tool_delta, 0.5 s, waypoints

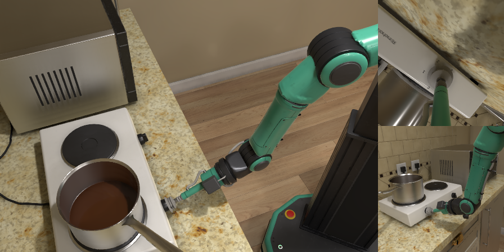R -78 883 470, -85 44 -30, 53 64 -56, 40. Camera 915, -1 76 65, 100 1 0

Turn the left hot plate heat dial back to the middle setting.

R499500463501500499500
